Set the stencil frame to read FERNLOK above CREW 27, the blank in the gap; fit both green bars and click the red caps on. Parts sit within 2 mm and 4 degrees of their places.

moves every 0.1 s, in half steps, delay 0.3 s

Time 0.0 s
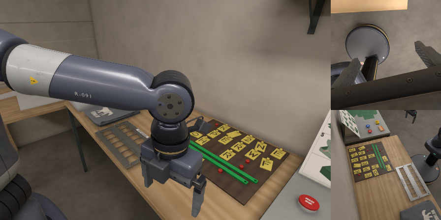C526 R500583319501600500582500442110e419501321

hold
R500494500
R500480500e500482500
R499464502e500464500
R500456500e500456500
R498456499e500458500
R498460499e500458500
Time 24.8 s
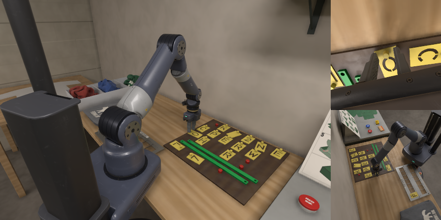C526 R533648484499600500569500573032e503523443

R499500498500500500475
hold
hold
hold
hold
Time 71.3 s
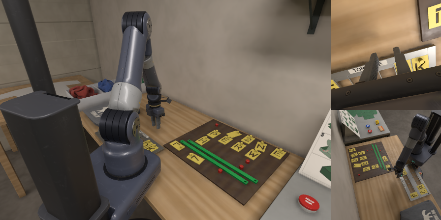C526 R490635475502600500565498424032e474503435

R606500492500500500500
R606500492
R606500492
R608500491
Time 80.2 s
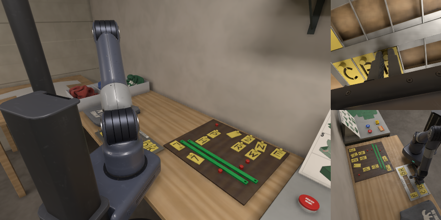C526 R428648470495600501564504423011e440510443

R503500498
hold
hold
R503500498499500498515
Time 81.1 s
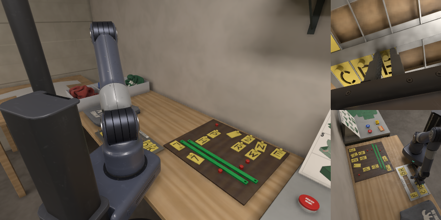C526 R429648469503600499564498423026e437511443

R519454495
R551448490
R578454486
R596468482
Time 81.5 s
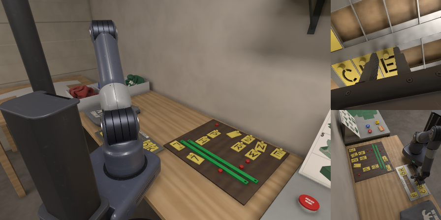C526 R430643469503600499564498423032e440506439

R603484479500500500500
R606494479
R605498480
R606498482
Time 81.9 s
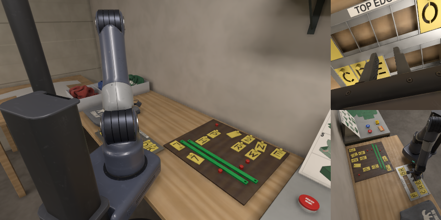C526 R447636466502600500564498423032e453500432

R605498480
R605500480
R605500480
R607500481
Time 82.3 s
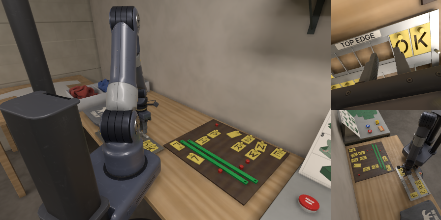C526 R473635462502600500564498423032e467499430

R606500482
R607500481
R606500482
R606502482500500500500
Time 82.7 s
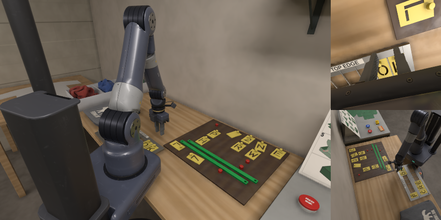C526 R496635458502600500564498423032e480500427

R606502482
R606500482
R603500482
R605500480
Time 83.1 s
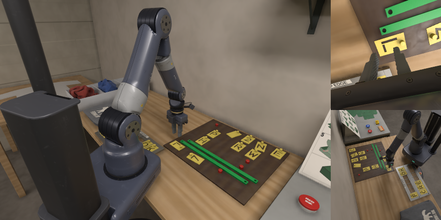C526 R517635454502600500564499423032e493502424

R605500480
R605500480
R603500482
R605500480
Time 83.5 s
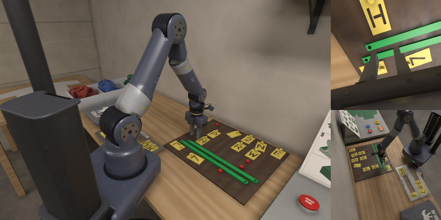C526 R540635451502600500564499423032e505507420

R602500480
R605500480
R603500482
R602500480
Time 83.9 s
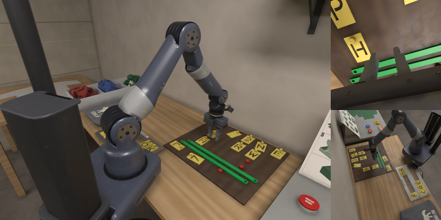C526 R563635446502600500564498423032e516514417

R602502480
R603506482
R599512482502498499500
R593522482
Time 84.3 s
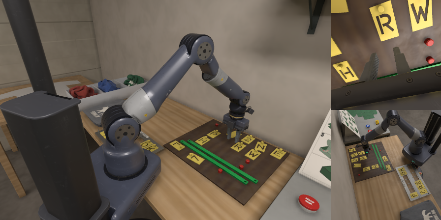C526 R586635442502600500564498423032e527525415

R571532487
R538536493
R513526497
hold
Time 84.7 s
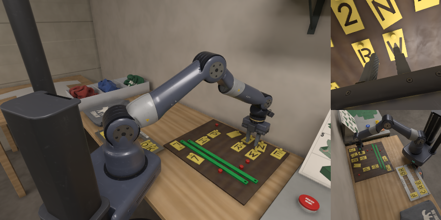C526 R607639439502600500565499424032e538542413

R498500501
hold
hold
R499498498
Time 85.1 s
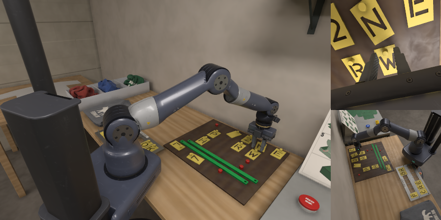C526 R611644438502600500565499424032e540546413

hold
R496498498
hold
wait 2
R497506500
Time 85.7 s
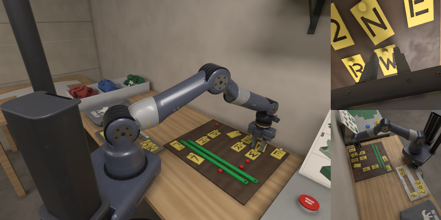C526 R610644438502600500565499424032e539545413

R497516500
R497518500
R499514498
R499508498
hold
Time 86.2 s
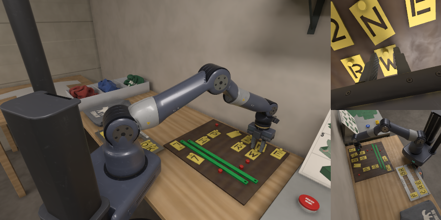C526 R610647438502600500565499424032e540547413

hold
R497498500500500500475
hold
hold
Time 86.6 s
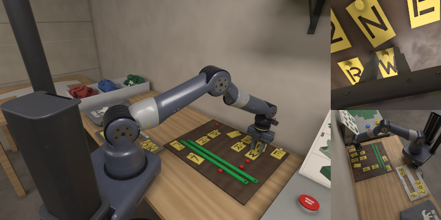C526 R610649438502600500565499424032e540548413

hold
hold
hold
R499494498
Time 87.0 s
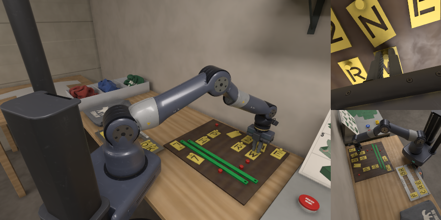C526 R610649438502600500565499424011e540548413

R499478498
R493458501
R463446504
R428446509
R406458511
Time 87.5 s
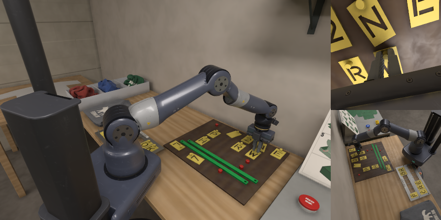C526 R610644438503600500565499424011e539545413

R396476511
R392488512
R390494513
R390496513
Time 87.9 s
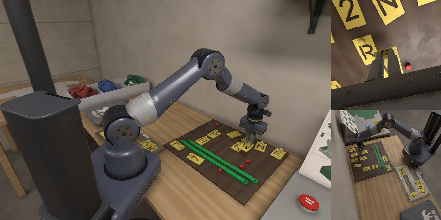C526 R591636441503600500565498424011e528526414

R392498512
R393498514
R393498514
R393498514
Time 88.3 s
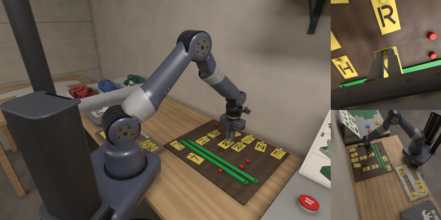C526 R570635443503600500565498424011e516514416

R392500512
R392500512
R393498514
R393498514
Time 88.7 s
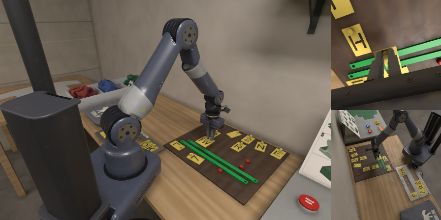C526 R546635446503600500565498424011e505506418

R392498512
R392498512
R393500514500500500500
R393500514
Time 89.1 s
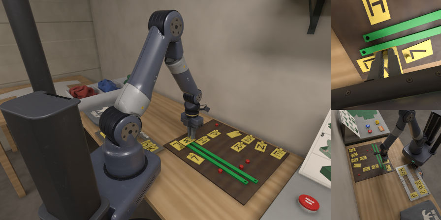C526 R523635449503600500565498424011e493501421

R393500514
R393498514
R393498514
R393500514
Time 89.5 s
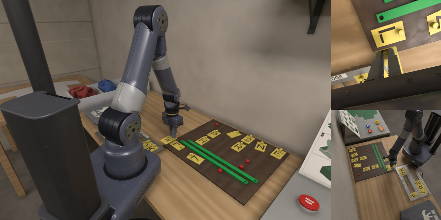C526 R499635452503600500565498424011e480498425

R393500514
R393500514
R393500514
R393506517
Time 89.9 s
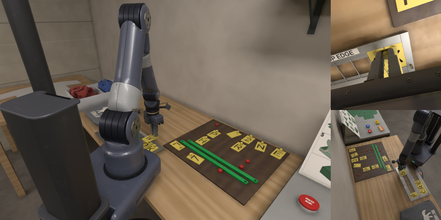C526 R475635455503600500565498424011e466497428

R394512515
R403524513
R413538513
R448544508
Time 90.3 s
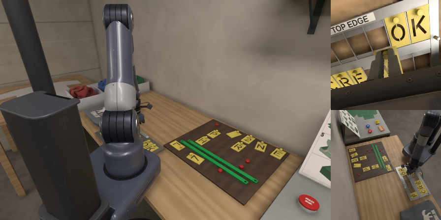C526 R451636458503600500565498424011e451499430

R480542503
R498524501
hold
hold
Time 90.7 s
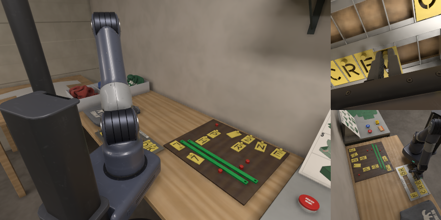C526 R436644460503600500565498424011e442506438

hold
hold
R503500500
R504500499
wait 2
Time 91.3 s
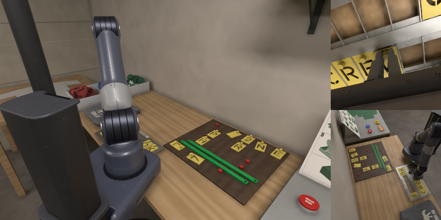C526 R436646460502600500565499424011e442506439

hold
R499504498502500509500
R499508498504500515500
R504506499503500510500
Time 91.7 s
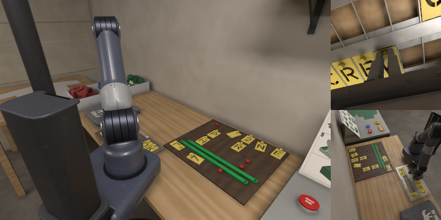C526 R436646460502600500565499424011e442506439

R507502497500498503500
R505502496497500493500
R503504498496500485500
R503504498498500488500
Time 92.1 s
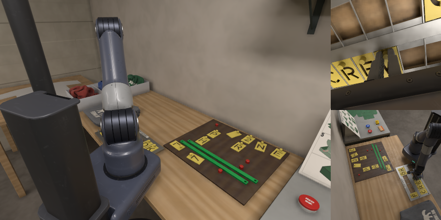C526 R437648460495600501565504424011e444507441

hold
hold
hold
R503500498499500498515
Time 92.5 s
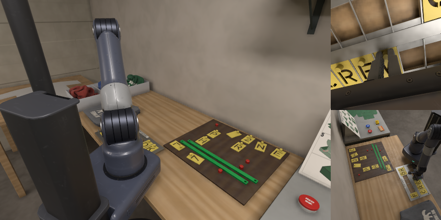C526 R436648460502600500565499424011e441508441

hold
hold
hold
R502488499500500500506
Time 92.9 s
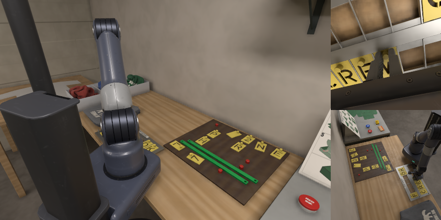C526 R437649460503600500565498424022e441508441

R504468499502500499500
R522452502
R553446506502502499500
R584454509502504499500
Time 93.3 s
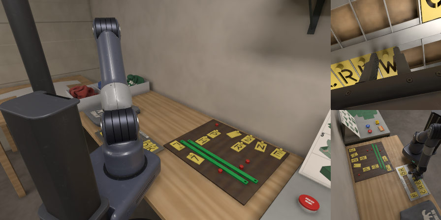C526 R438644460503600500565498424032e442506438

R600470510502506499500
R606486510500506497500
R610494512502504496500
R608498513502504496500
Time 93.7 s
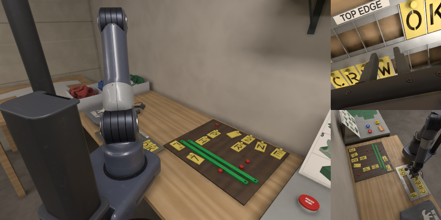C526 R453636462504600501563499422032e454499431

R608498513500506497500
R610500512502506499500
R612500512503504498500
R610500512502504496500
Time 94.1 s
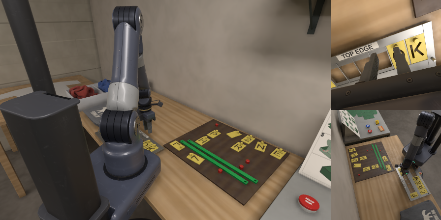C526 R477635465506600502560498420032e468499431

R608500513502506496500
R611502514502506496500
R608502513502504496500
R607500512500504497500
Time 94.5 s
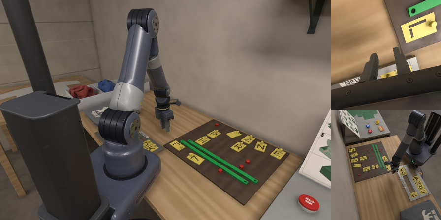C526 R501635468507600503556498417032e481502431

R610500512500506497500
R610500512502506496500
R608500513502504496500
R608500513502504496500
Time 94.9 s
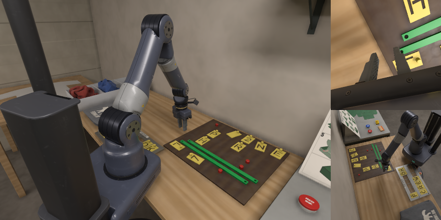C526 R528635471509600503553498415032e493507431

R608500513503506498500
R607498512502506499500
R607498512500504497500
R608500513502504496500
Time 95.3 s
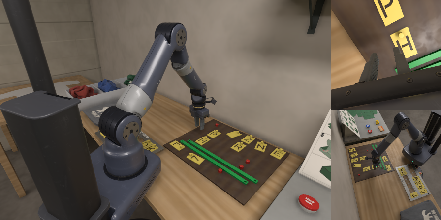C526 R549635474511599504550498413032e505514431

R607500512502506496500
R606502510502506496500
R607504512502506496500
R602512513
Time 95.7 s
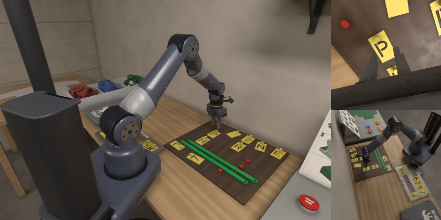C526 R573635478512599504547498412032e516525432

R598522511502504496500
R576530508502504496500
R542534505
R515528503
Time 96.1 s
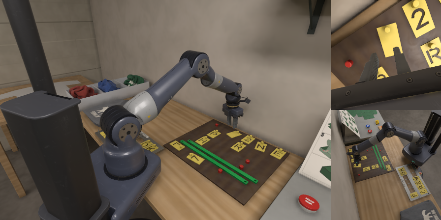C526 R596639480514599505543498410032e527543433

R503512500
hold
hold
hold
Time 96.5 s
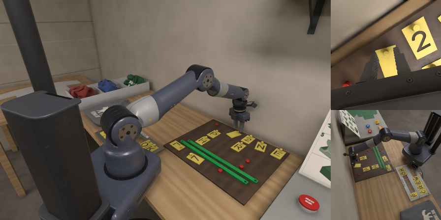C526 R602644481515599505543498410032e531552434

hold
hold
R496496498
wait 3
R499506498
